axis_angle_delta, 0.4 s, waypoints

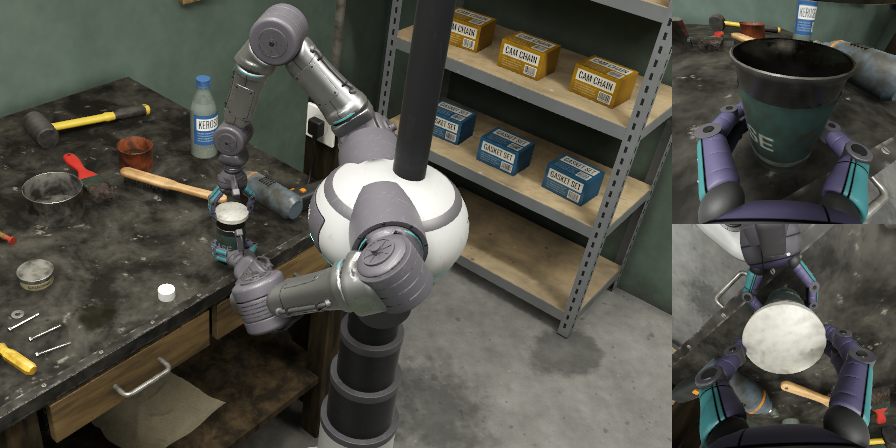R 261 -257 114, 1 0 -100, 97 23 1, 59, tips 0 -36 96, 8 35 97, -8 35 97. L 263 -256 35, 32 -92 -21, -94 -33 0, 50, tips 0 31 95, 8 -30 97, -8 -30 97. Camera 210 1005 990, -10 -81 -58, -99 6 8

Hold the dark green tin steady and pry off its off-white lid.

right position: 0.9 0.1 -0.1; rotation: -0.04 0.10 -0.99 2.2; gripper: 4.5; thumb: 0.0 3.9 -1.2; index: 0.0 -3.4 -0.8; middle: 0.0 -3.5 -0.8
left position: 0.0 0.0 0.0; gripper: 3.5; thumb: 0.0 -3.8 -1.5; index: 0.0 3.4 -1.1; middle: 0.0 3.4 -1.1
